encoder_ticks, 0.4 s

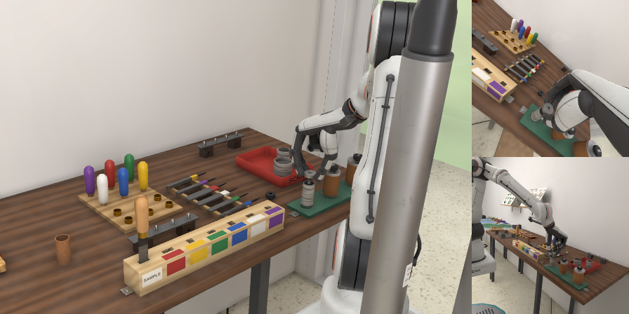R joints 54 7 116 35 57 -109, 465 -319 914, 5 1 -100, 99 15 5, 24, tips 21 43 176, 34 89 178, 9 87 177, -14 57 85, -30 57 76. Torso joints 419. Base. Camera -352 689 1512, 68 -62 -40, -66 -75 4
2663,2123,3368,2443,2693,809,24,21,43,176,34,89,178,9,87,177,-14,57,85,-30,57,76,419,0,0,2048

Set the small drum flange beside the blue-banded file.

2610,2129,3318,2414,2688,896,9,22,52,174,33,83,176,9,84,176,-15,58,81,-30,58,73,419,0,0,2048
